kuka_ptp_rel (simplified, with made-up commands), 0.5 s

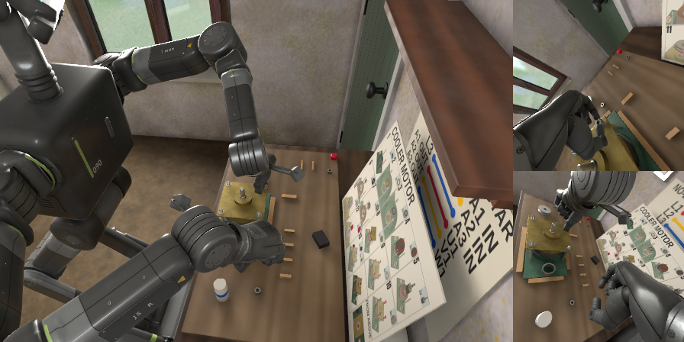R joints 97 59 -87 107 96 -60 -2, 476 -198 163, -1 -1 -100, 64 77 -1, 9, tips 18 30 106, 18 64 108, 6 43 74, -10 40 66, -21 39 60. L joints 109 3 -114 83 100 -106 151, 452 54 105, -12 3 -99, -17 -99 -1, 3, tips 18 -33 106, 18 -57 108, 6 -44 71, -10 -40 63, -21 -39 57. Torso joints 290. Base. Camera 546 -530 744, -13 70 -70, 99 15 -3

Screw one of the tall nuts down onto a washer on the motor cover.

R: PTP_REL {A1 -0.01, A2 -0.08, A3 -0.01, A4 -0.07, A5 -0.01, A6 0.00, A7 0.01}
R: GRIP(8.8)
L: PTP_REL {A1 4.35, A2 6.86, A3 -1.10, A4 19.11, A5 -18.53, A6 13.35, A7 -24.70}
L: GRIP(0.0)
L: SET_middle({middle_x 0.1, middle_y -0.1, middle_z -3.7})
L: SET_ring({ring_x 0.2, ring_y -0.9, ring_z -3.6})
L: SET_little({little_x -0.7, little_y -0.6, little_z -3.0})
